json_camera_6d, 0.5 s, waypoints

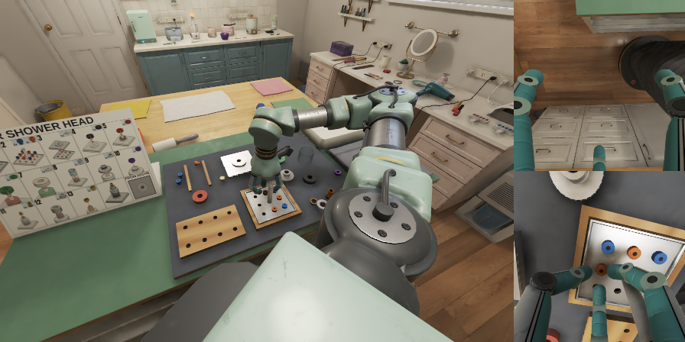R 25 56 646, 0 70 71, 9 71 -70, 22, tips 0 -19 146, 18 10 146, -16 9 147. L -491 307 110, 0 71 71, 63 -55 55, 142, tips 0 82 147, 71 -41 147, -71 -41 147. Base. Head -51 45. Camera 557, 0 -71 -71
{"right": {"position": [0.025, 0.056, 0.646], "rotation": [0.996, -0.058, 0.063, 0.085, 0.708, -0.701], "gripper": 0.022, "thumb": [0.000, -0.019, 0.146], "index": [0.018, 0.010, 0.146], "middle": [-0.016, 0.009, 0.147]}, "left": {"position": [-0.491, 0.307, 0.110], "rotation": [-0.774, -0.449, 0.447, 0.633, -0.549, 0.546], "gripper": 0.142, "thumb": [0.000, 0.082, 0.147], "index": [0.071, -0.041, 0.147], "middle": [-0.071, -0.041, 0.147]}, "base": [0.000, 0.000, 0.000], "head": [-0.886, 0.786]}

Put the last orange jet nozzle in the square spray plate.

{"right": {"position": [-0.072, 0.014, 0.684], "rotation": [1.000, 0.019, -0.005, -0.017, 0.719, -0.695], "gripper": 0.027, "thumb": [0.000, -0.021, 0.146], "index": [0.018, 0.011, 0.146], "middle": [-0.019, 0.011, 0.147]}, "left": {"position": [-0.491, 0.307, 0.111], "rotation": [-0.774, -0.449, 0.446, 0.633, -0.549, 0.546], "gripper": 0.142, "thumb": [0.000, 0.082, 0.147], "index": [0.071, -0.041, 0.147], "middle": [-0.071, -0.041, 0.147]}, "base": [0.000, 0.000, 0.000], "head": [-0.885, 0.786]}
